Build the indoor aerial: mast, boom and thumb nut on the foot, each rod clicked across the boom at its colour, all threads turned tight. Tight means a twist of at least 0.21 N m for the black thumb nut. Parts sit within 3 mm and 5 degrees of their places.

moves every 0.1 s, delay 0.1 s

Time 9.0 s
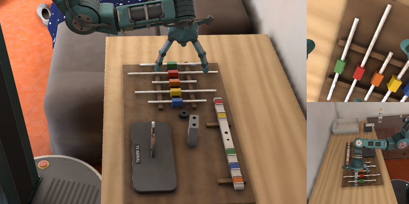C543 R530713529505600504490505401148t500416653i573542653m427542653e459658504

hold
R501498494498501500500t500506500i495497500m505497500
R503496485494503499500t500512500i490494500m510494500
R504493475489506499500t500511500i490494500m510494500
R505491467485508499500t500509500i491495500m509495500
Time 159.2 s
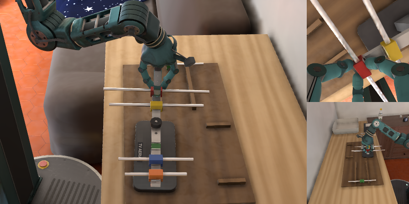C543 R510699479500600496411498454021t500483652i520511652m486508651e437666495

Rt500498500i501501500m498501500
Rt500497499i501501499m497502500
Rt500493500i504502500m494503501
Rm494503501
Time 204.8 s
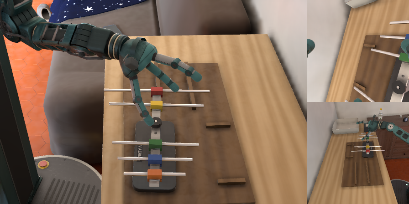C543 R518672441572558460445581519148t500416652i573542652m427542652e415667506

hold
hold
hold
hold
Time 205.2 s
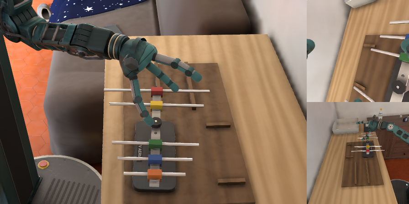C543 R518672441572558461445581519148t500416652i573542652m427542652e415667506

hold
hold
hold
hold
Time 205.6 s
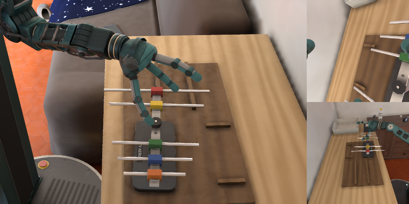C543 R518672441572558461445581519148t500416652i573542652m427542652e415667506

done
